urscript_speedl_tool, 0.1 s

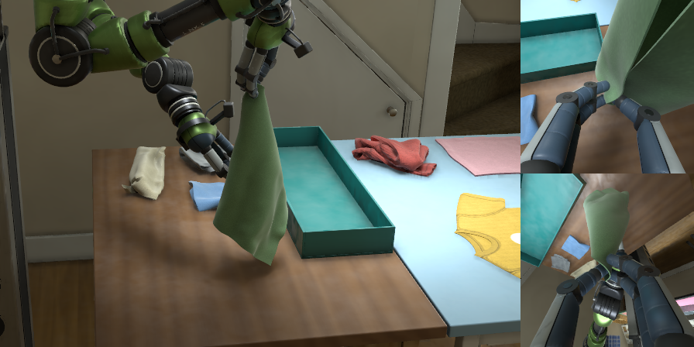R 1 424 1383, -24 95 22, -52 6 -85, 0, tips 0 -4 146, 12 8 148, -12 4 147. L -21 619 1423, 66 75 -4, -9 2 -100, 0, tips 0 7 146, 12 -5 147, -12 -5 148. Base. Camera 788, 1 39 92, 100 -4 0

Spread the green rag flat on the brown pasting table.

speedl(in_tool([0.000, 0.000, 0.000, 0.00, 0.00, 0.00]), a=5) # right
rq_move(255) # right
set_thumb([0.000, 0.000, 0.000]) # right
set_index([0.000, 0.000, 0.000]) # right
set_middle([0.000, 0.000, 0.000]) # right
speedl(in_tool([0.000, 0.000, 0.000, 0.00, 0.00, 0.00]), a=5) # left
rq_move(255) # left
set_thumb([0.000, 0.000, 0.000]) # left
set_index([0.000, 0.000, 0.000]) # left
set_middle([0.000, 0.000, 0.000]) # left
set_base([0.000, 0.000, 0.00])
